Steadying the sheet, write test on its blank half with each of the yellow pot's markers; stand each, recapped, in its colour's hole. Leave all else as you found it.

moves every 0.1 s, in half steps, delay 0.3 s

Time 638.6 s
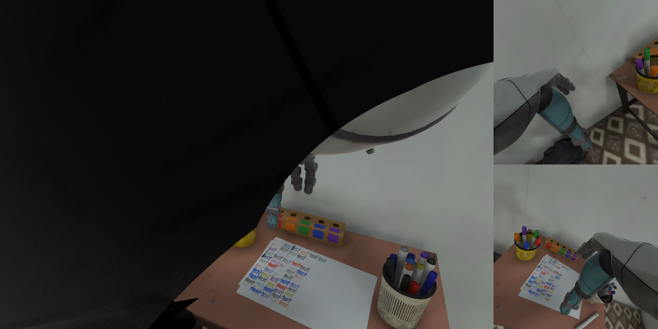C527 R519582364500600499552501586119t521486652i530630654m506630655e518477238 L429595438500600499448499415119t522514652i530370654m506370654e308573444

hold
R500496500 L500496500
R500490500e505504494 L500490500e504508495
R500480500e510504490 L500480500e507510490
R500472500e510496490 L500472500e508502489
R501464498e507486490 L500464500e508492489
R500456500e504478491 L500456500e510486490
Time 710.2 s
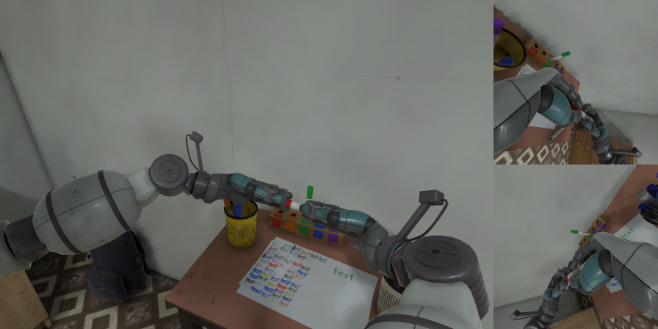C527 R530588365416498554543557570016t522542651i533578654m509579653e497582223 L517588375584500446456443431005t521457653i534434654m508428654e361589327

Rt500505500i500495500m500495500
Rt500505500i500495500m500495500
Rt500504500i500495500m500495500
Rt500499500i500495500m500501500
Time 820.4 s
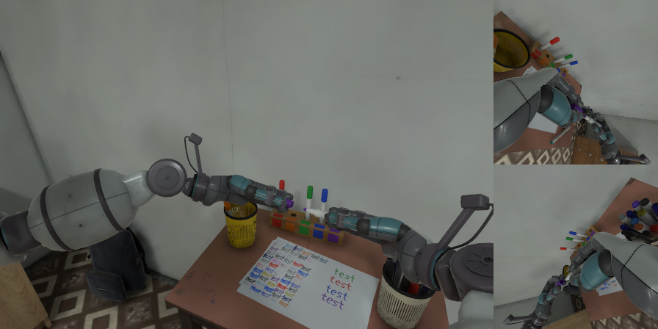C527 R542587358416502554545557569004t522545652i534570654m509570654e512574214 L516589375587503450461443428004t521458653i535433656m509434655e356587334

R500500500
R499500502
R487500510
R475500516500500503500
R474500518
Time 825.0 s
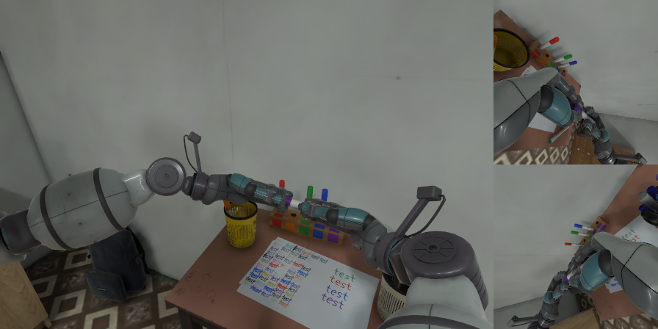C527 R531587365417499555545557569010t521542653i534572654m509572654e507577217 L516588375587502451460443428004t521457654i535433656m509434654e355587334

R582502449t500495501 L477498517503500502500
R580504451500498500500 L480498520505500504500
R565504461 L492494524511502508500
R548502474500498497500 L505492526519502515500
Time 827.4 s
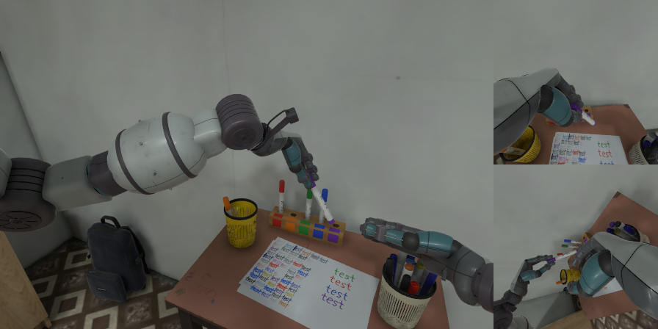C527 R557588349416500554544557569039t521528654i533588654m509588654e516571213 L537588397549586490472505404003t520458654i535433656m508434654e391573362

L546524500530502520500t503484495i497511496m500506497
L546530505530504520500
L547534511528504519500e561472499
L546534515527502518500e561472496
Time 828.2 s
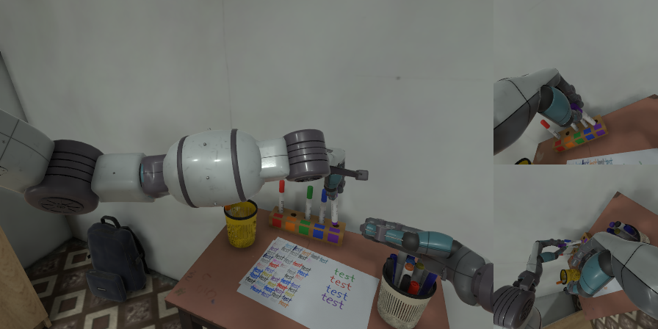C527 R557588349416500554544557569039t521528654i533588654m509588654e516571213 L555599401521594528462534414003t521457654i535433656m509434654e417564361

Lt502489497i497509497m500504498
hold
hold
L507506508
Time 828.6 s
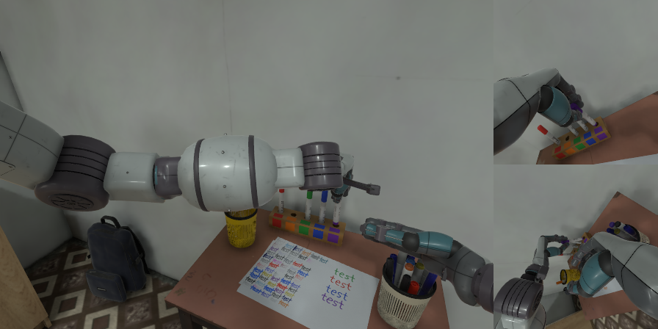C527 R557588349416500554544557569039t521528654i533588654m509588654e516571213 L558603402517593533460537416003t521457654i535433656m509434654e422562360

L511512516
L509516514
L504516505
L500512497
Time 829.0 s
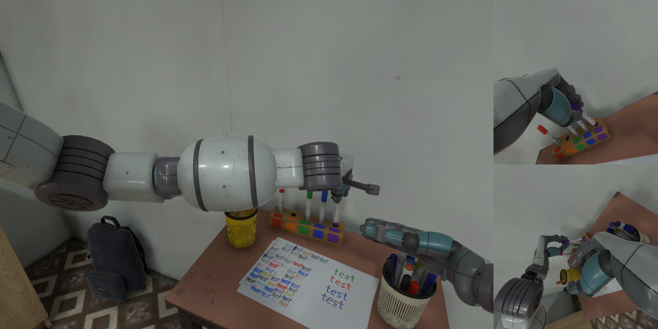C527 R557588349416500554544557569039t521528654i533588654m509588654e516571213 L558603403517593533460537416004t521457654i535433656m509434654e422562360

L498506496
L500502500497500500500
L502502507492500504500
L510502520484500508500
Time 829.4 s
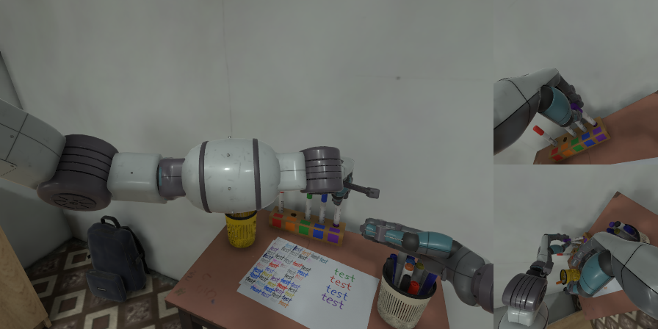C527 R557588349416500554544557569039t521528654i533588654m509588654e516571213 L559606405517593533460537416004t521457654i535433656m509434654e423561360

L514502528480500510500
L510502520485500506500t501488497m499505498
Lt502486496i497511496
Lt501488497i497510497
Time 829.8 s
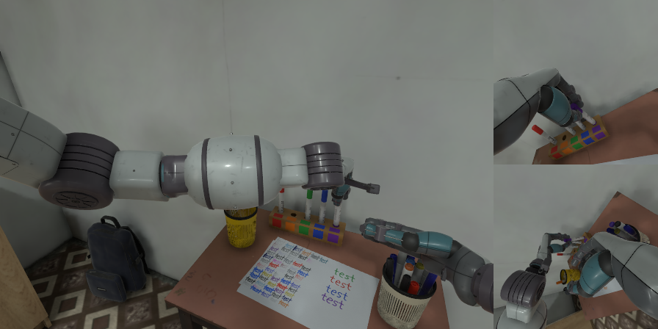C527 R557588349416500554544557569039t521528654i533588654m509588654e516571213 L560607406515595527459531414004t521457654i535433656m509434654e425560360

L500496500m500504498
hold
hold
L500502500
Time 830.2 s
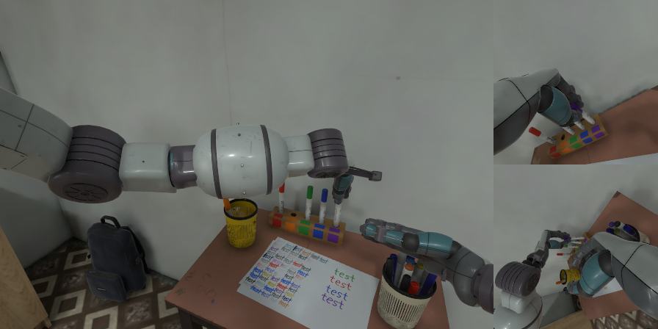C527 R557588349416500554544557569039t521528654i533588654m509588654e516571213 L561607408512597521459524412003t521457654i535433656m509434654e428557361

L502502507496500502500
L509506522487500507500
L514512531480500510500t502487496e539460515
L515522527481500508500t503486495i497510496m500505497e537454521
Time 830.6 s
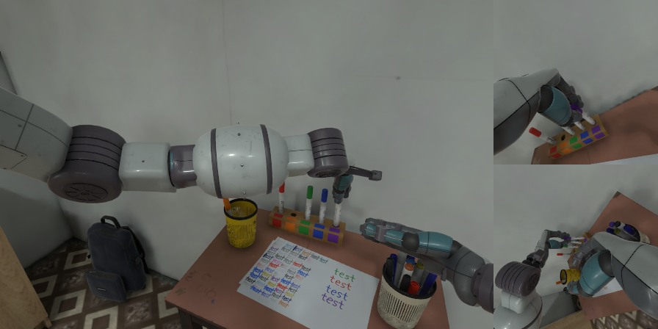C527 R557588349416500554544557569039t521528654i533588654m509588654e516571213 L561607408512597521459524412004t520458654i535433656m509434654e428557361

L508528519487500507500t503484495m500506497e527462521
L504526511492500504500i497511496e519474515
L502518507494500501500m499506497e511486508
L500508503e505494504
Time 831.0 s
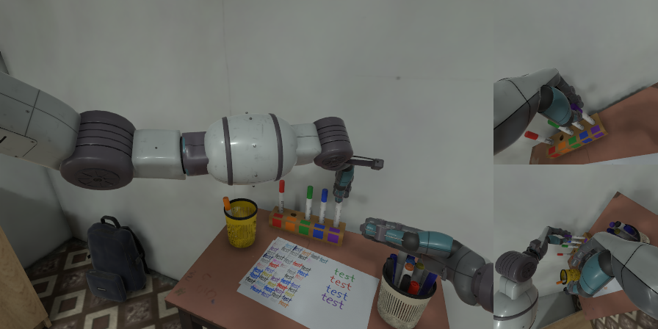C527 R557588349416500554545557569039t521528654i533588654m509588654e516571213 L563610413507599510458512410004t520458654i535433656m509434654e434550364

Lt502486496i496510496e502498501
Lt502489497i497509497m500504499
hold
Lt502488497
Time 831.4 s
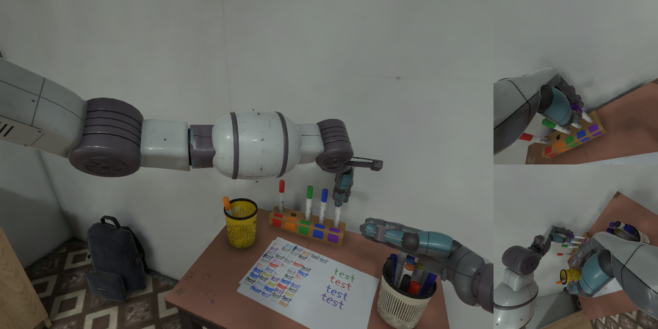C527 R557588349416500554544557569039t521528654i533588654m509588654e516571213 L564614414505600505458507410003t521457653i536434656m509434654e437546365

Lt502490497i497508497m500503498
Lt501496499i499503499m500501499
L502502501t500500499i500499500m500499500
Lt500501500
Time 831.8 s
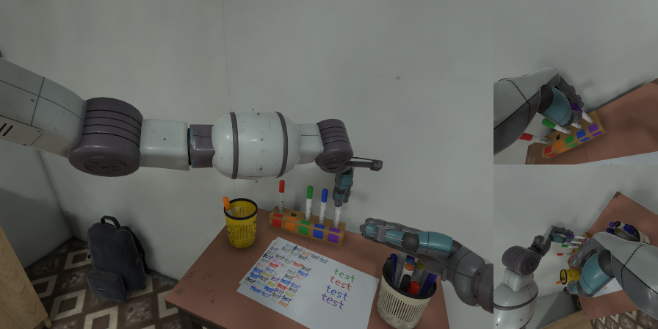C527 R557588349416500554544557569039t521528654i533588654m509588654e516571213 L564614414505600505458507410003t521458653i535433656m509434655e437546366

Li500499500m500499500
Lt500501500i499499500m500499500
Lt500502500i499498500m500497500
Lt500506499i500490500m500491500
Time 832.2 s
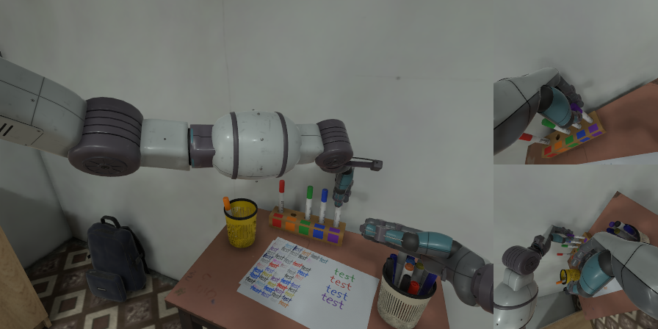C527 R557588349416500554544557569039t521528654i533588654m509588654e516571213 L564614414505600505458507410007t520460653i536431656m509433654e437546365

Lt501508500i499488498m500486500
Lt501509500i498488498m500486500
Li499492498
Lt500503500i500496500m500497500
Lt500499500i500499500
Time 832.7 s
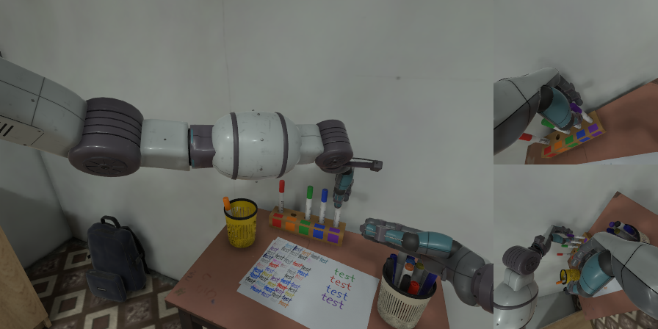C527 R557588349416500554544557569039t521528654i533588654m509588654e516571213 L564615414505600505458507410020t521464653i535424656m509425654e437546365

Lt500498500
hold
L502500501t500498500
Lt500499500e503492510
L502494501
L500490503e499488517
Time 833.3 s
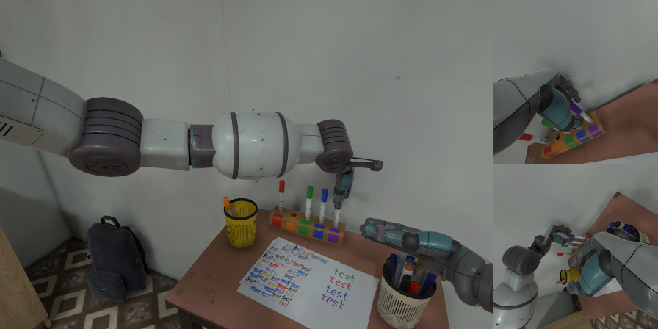C527 R557588349416500554544557569039t521528654i533588654m509588654e516571213 L564615414505600505458507410031t521468653i534416654m509417654e437546365

L499474502e495488519
L496456502e491490521
L481448498
L462448496
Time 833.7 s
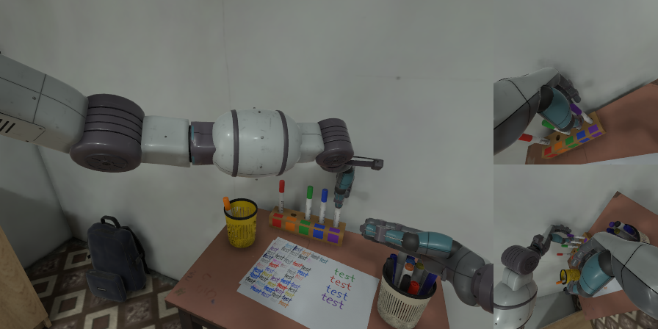C527 R557588349416500554544557569039t521528654i533588654m509588654e516571213 L564614414505600505458507410030t521467653i534416654m509417654e437545368

L434460497498500499500
L414472497
L398484498497502498500
L395484496
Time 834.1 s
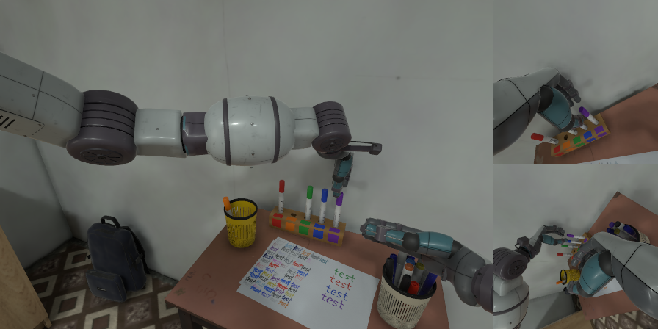C527 R557588349416500554544557569039t521528654i533588654m509588654e516571213 L560603414505600506458507410030t521467653i534416654m509417654e431545373

L392484496498502499500
L395486496498502499500
L395488496497502498500
L394486497
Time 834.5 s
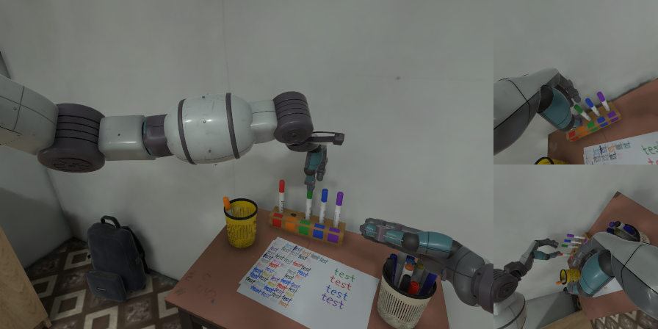C527 R557588349416500554544557569039t521528654i533588654m509588654e516571213 L541598413508600505457508410030t521467653i534416654m509417654e409552380

L394486497497500498500
L395488496497502498500
L392494496498502499500e389496511
L394500497498502499500e390490509
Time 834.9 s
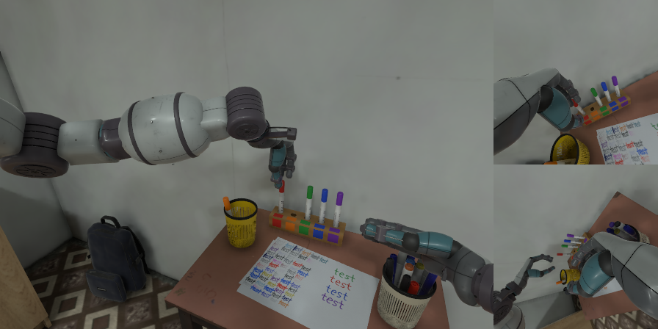C527 R557588349416500554544557569039t521528654i533588654m509588654e516571213 L518595412510599504456509411030t521467653i534416654m509417654e386557383

L397508497e390488502
L402512496497500498500e396486498
L424510497
L450510497498502499500
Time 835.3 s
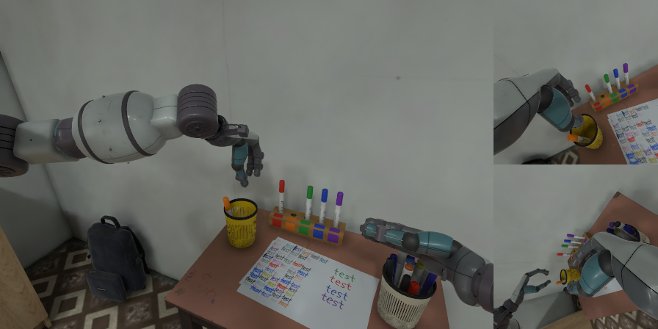C527 R557588349416500554544557569039t521528654i533588654m509588654e516571213 L496593411513599504455509411030t521467653i534416654m509417654e362557385

L476504499
L490504500499500502500
hold
hold
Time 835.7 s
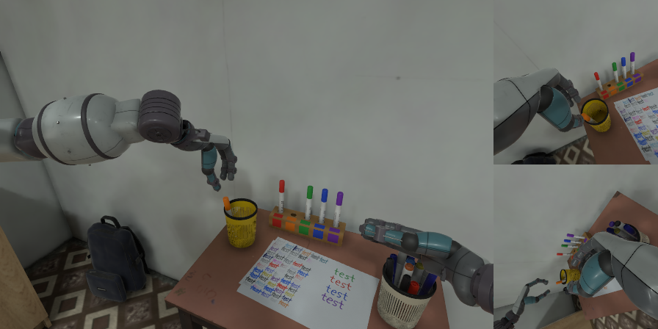C527 R556588349416500554545557569039t521528654i533588654m509588654e516571213 L480594410515599503455509411030t521467653i534416654m509417654e344554384

L505514504
L508530506
L511548508
L513554513
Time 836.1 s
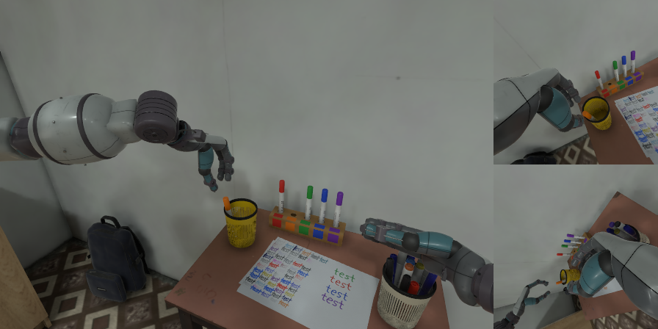C527 R557588349416500554544557569039t521528654i533588654m509588654e516571213 L479595410514599502455509411030t521467653i534416654m509417654e343554384

L511552508
L508544503e506508492
L504536501
L504532501
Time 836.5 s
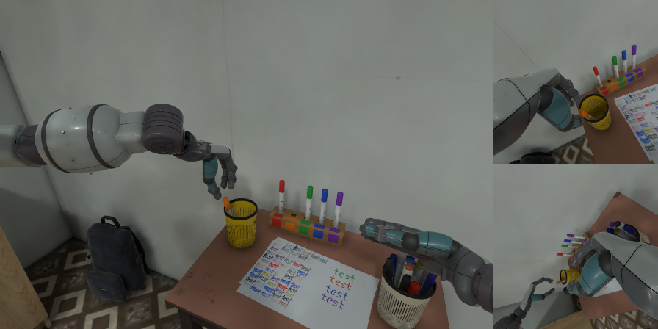C527 R557588349416500554544557569039t521528654i533588654m509588654e516571213 L481604412514599502455508411030t521467653i534416654m509417654e345557382

L503528500
L503518500
L502508501
hold
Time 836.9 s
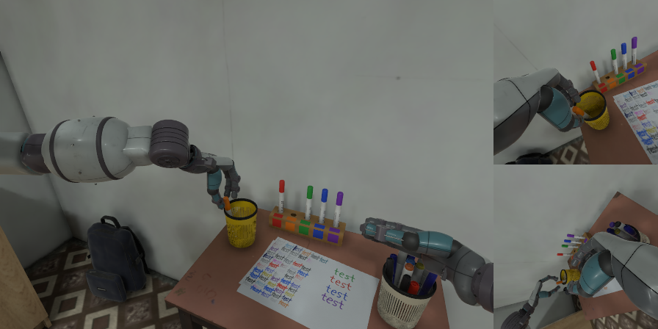C527 R557588349416500554544557569039t521528654i533588654m509588654e516571213 L482612412514599502455508411030t521467653i534416654m509417654e347558380

hold
hold
Lt500497500i500502500m500503500
Lt500495500i500504500m500504500
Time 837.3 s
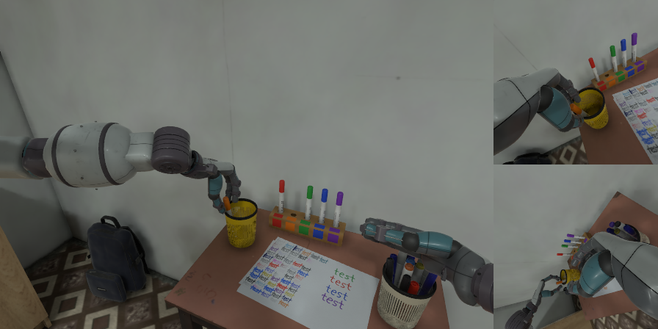C527 R557588349416500554544557569039t521528654i533588654m509588654e516571213 L483615412514599502455509411030t521467653i534416654m509417654e347559379

Lm500504500
Lt500496500i500504500m500504500
Lt500496500i500504500m500504500
Lt500496500i500504500m500504500
Lt500496500i500504500m500504500
Lt500496500i500504500m500504500
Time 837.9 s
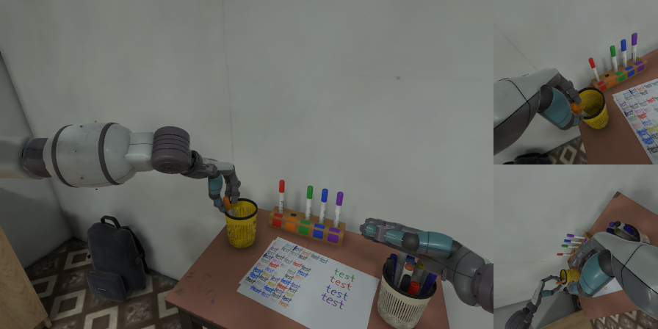C527 R557588349416500554544557569039t521528654i533588654m509588654e516571213 L483615412514599502455509411021t522462653i534420654m509421654e347559379

Lt500496500i500504500m500504500
Lt500498500i500504500m500501500
Lt499501500i500504500m500499500
Li500505500
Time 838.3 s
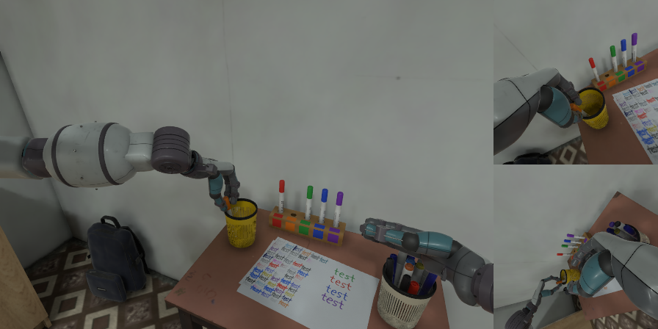C527 R557588349416500554544557569039t521528654i533588654m509588654e516571213 L483615412514599502455509411012t522458653i534425654m509426654e347559379

Li500505500
Lt500496499i500500499m500502500
Lt501492498i499500499m500503499
Lt501491498
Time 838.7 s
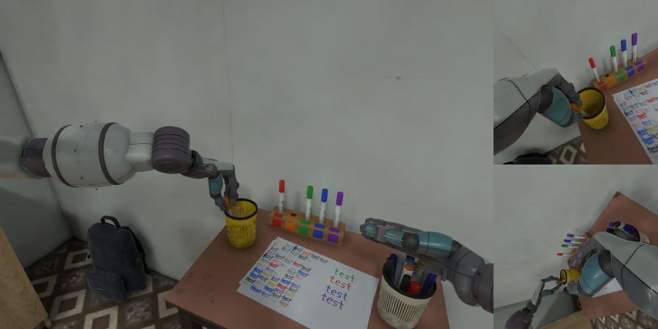C527 R557588349416500554544557569039t521528654i533588654m509588654e516571213 L483615412514599502455509411010t521458654i534430655m509426655e347559379

L502498501t501492498i499502499m500504498
L502492501t501492498i499504499m500505498
L500478500t501492498
L498460499
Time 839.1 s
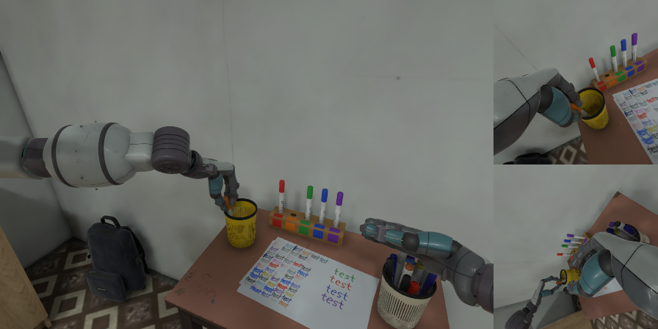C527 R557588349416500554544557569039t521528654i533588654m509588654e516571213 L483615412514599502455509411007t521456653i533430654m509426655e347559379

L496438499
L494418498e495474526
L491404498t501491497e494468531
L490396500496500499500t501489496i499505498m499506497e494468531
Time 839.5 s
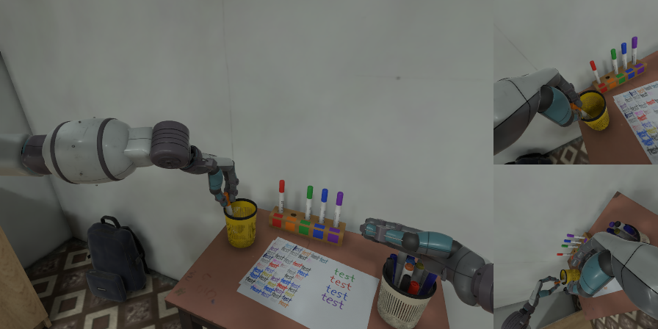C527 R557588349416500554544557569039t521528654i533588654m509588654e516571213 L483610413514599503455509411006t522455653i533431654m509426655e347558380

L491398498491498496500t501488496m499507497e495470526
L493406500484496491500t501488496i499506498e491474521
L500422500478496483500e489482514
L506448495473494479500e489494502
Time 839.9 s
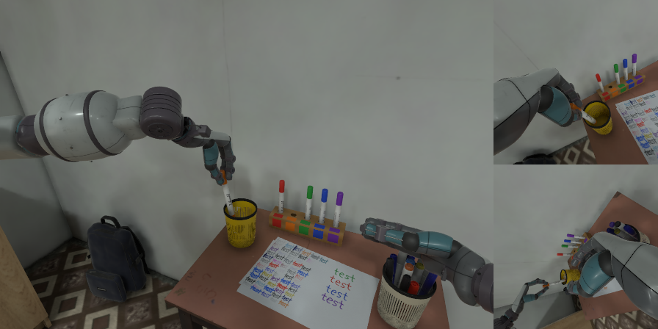C527 R557588349416500554544557569039t521528654i533588654m509588654e516571213 L481590412515599502455509411006t522455653i533431654m509426655e345553386

L512472491471492478500
L520486487470492477500t500490497i499504498
L522504484470494477500t501489497
L525506481470494477500t500490497
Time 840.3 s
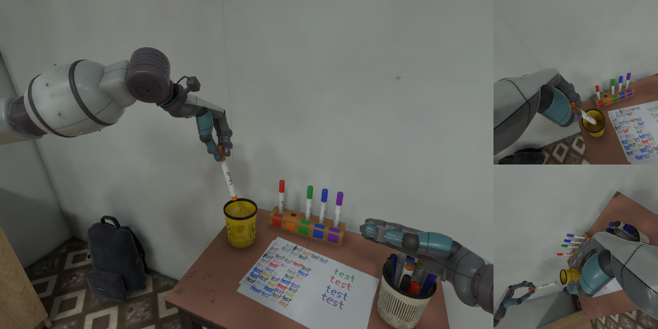C527 R557589349416500554544557569039t521528654i533588654m509588654e516571213 L481574411526596488459500409005t522455653i533431654m509427654e343549389

L526506479471492475500t500492498i500503499m500505498
L525512477471492475500
L524516475470492477500t500491497
L525516474471492478500t500492498
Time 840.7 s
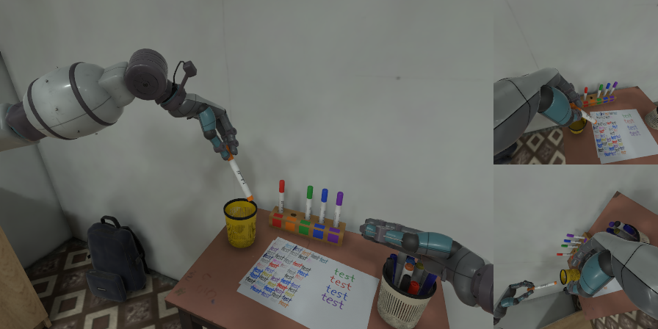C527 R557588349416500554544557569039t521528654i533588654m509588654e516571213 L487573407543585470462487408005t522455653i533431654m509427654e342553384

L528518473473492477500
L530522467471492475500e502536458
L529524465470492477500t500491497
L531526463470492477500t501490497i499504499m500506497
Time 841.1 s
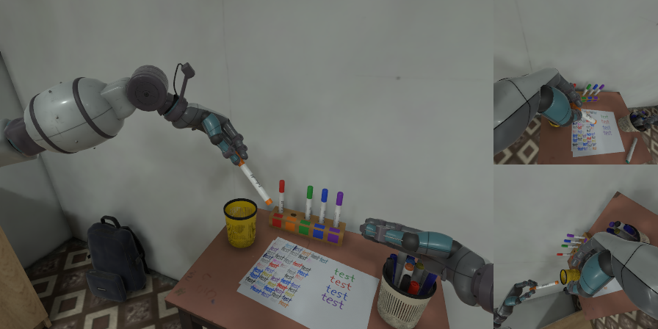C527 R557588349416500554544557569039t521528654i533588654m509588654e516571213 L493575401558569456464473410006t522455653i534431654m509427654e342560377

L535524461471492475500t500491497i499503499
L537528458473492477500
L537530455473492477500t500490497
L539530452470492477500t500491497
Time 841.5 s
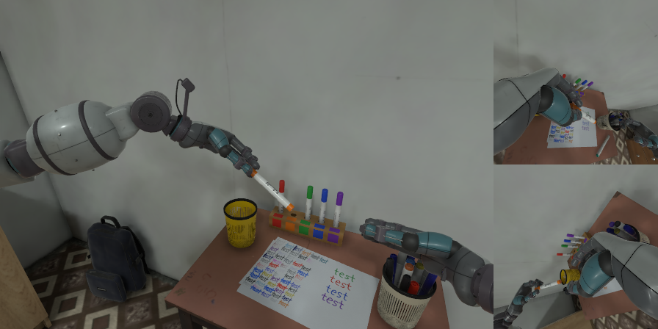C527 R557588349416500554544557569039t521528654i533588654m509588654e516571213 L500579394571547447464460416005t522455653i534431654m509427654e344568368

L540530450470492477500
L539530452473492479500t500492497m500505498
L533524460479494481500t500491497m500506498
L525518471484496485500t500492498m500505498
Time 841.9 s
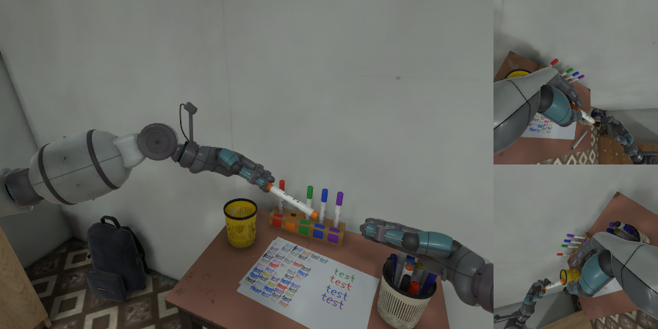C527 R557588349416500554544557569039t521528654i533588654m509588654e516571213 L509583384580522444460450423006t522455653i533431654m509427654e348577355

L513510483490496493500
hold
hold
hold
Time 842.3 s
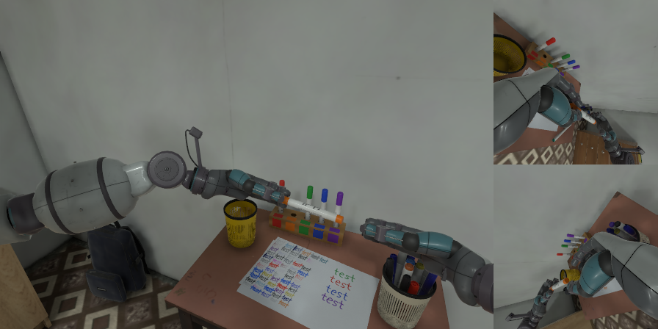C527 R557588349416500554544557569039t521528654i533588654m509588654e516571213 L516588376584502445456444430006t522455653i533431654m509427654e352582345

hold
R482500511t500505500i500498501m500498501
R462500524499500502500i500496501m500496501
R439500537i500496500m500496500
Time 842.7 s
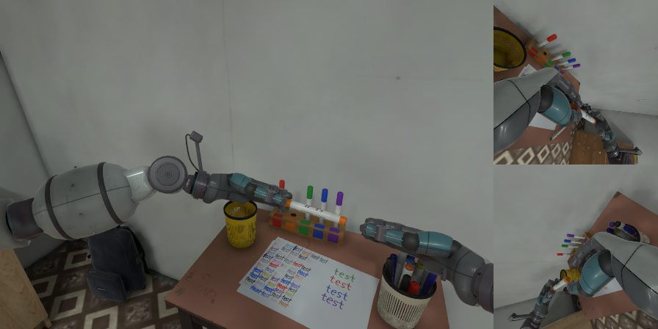C527 R557588349416500554544557569039t521528654i533588654m509588654e516571213 L517588375584501446456443431006t522455653i533431654m509427654e353583343

R428500545t500504499i500498499m500499499
R421500551t500501500i500498500m500498500
R424500550502500501500
R440500540t500499500
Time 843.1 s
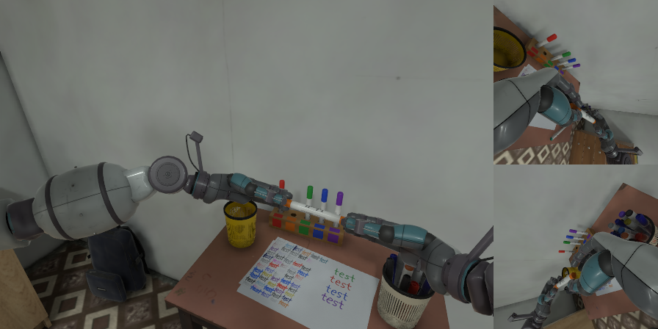C527 R547588355416500554544558569031t521533654i533584655m509584655e514572214 L517588375584501446456443431006t522455653i533431654m509427654e353583343

R455500529
R479500514
hold
hold
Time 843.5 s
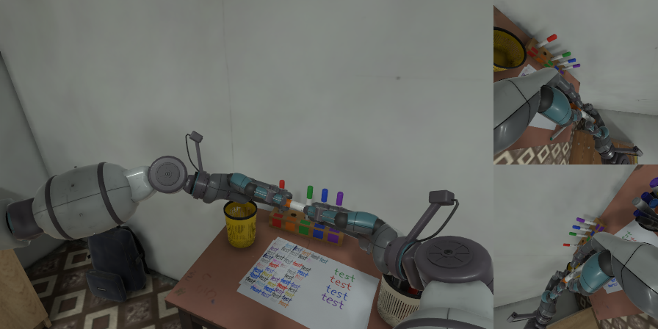C527 R533588364416499554544558569029t521533653i533583655m509583655e508576217 L516588375584501446456443431006t522455653i533431654m509427654e353583343

R500500500
Rt500501500i500497500m500498500
Rt500505500i500494500m500494500
Ri500493500
Rt500504500i500493500m500494500 Li500502500m499506498
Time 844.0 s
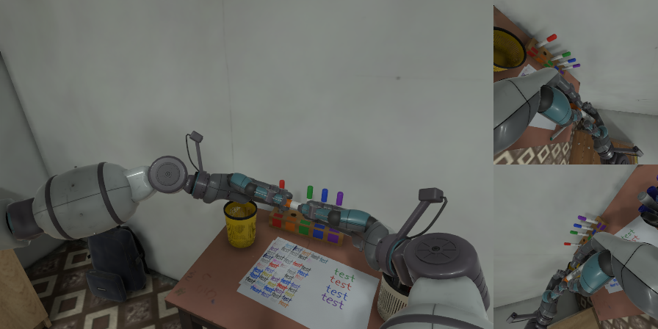C527 R531588365416499554544558569029t521533653i533583655m509583655e507577218 L517588375584501446456443431006t522455653i533431654m509427654e353583343

Rt500504500i500493499m500494499
Rt500504500i500493499m500494499
Rt500504500i500494500m500495500
Rt500504500i500496500m500496500
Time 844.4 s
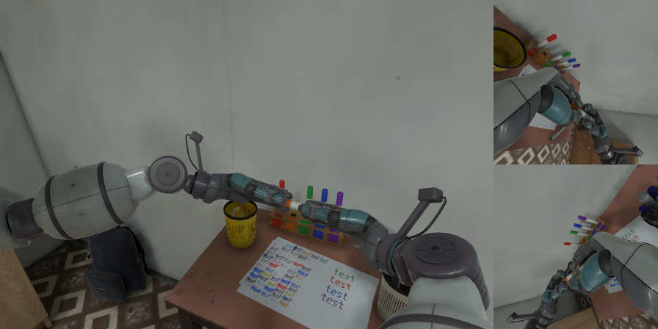C527 R531588365416499554544558569017t521538653i533575655m509576655e507577218 L517588375584501446456443431006t522455653i534431654m509427654e353583343

Rt500499500i500495500m500499500
Rt500503499i500499499m500499499
Rt501508498i499498499m500497499
Rt501512497i499498498m500496498
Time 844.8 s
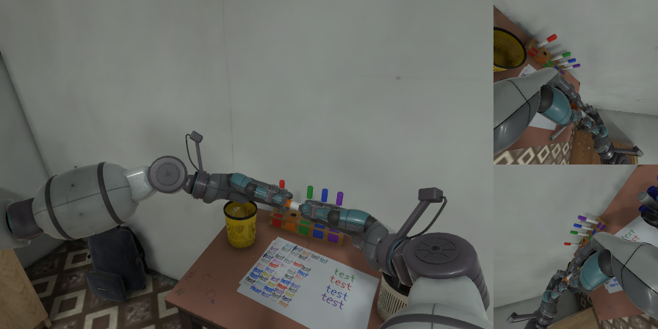C527 R531588365416499554544557569008t522541654i533568655m509571655e507577218 L517588375584501446456443431006t522455653i534431654m509427654e353583343

Rt501508498m500497499
Rt500508498i500496499m500496498
Rm500495498
hold
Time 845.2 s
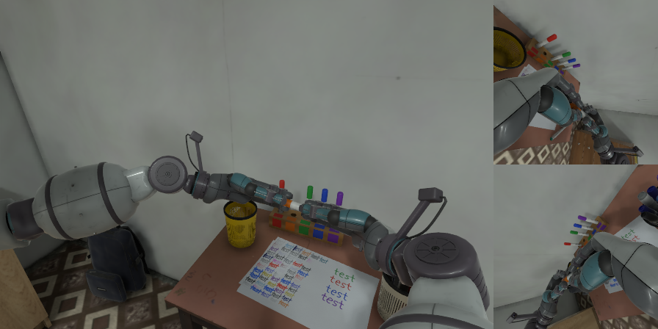C527 R531588365416499554544558569006t522543653i533568654m509570654e507577218 L517588375584501446456443431006t522455653i534431654m509427654e353583343

hold
Rt501511497i499496499m499494498 Lt500490497i499503498m500506497
Rt501517494i498493497m499491496 Lt501486495i498505497m500508496
R501500498t502519494i498492497
R502500497t502520493i498491496m499489495 Lt501485495i499506498m499509496
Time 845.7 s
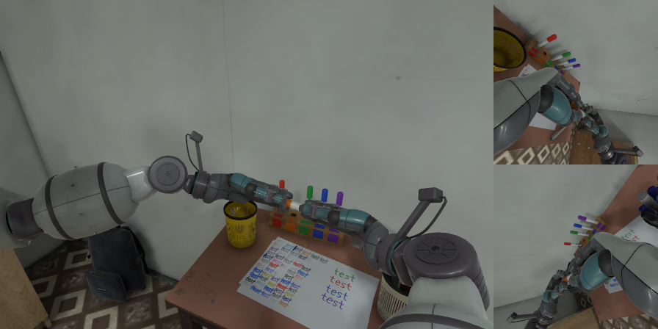C527 R531588365416499554544558569006t522543653i534567654m509570654e507577218 L517588375584501446456443431006t522455653i534431654m509427654e353583343

R506500495i498491497
R509500494t502522492i497490496m499488494 Lt500483494i499507498m499510496
R512500494m499487494 Lt501481493m500511495
R513500493 Lt501479492i498508497m500512494
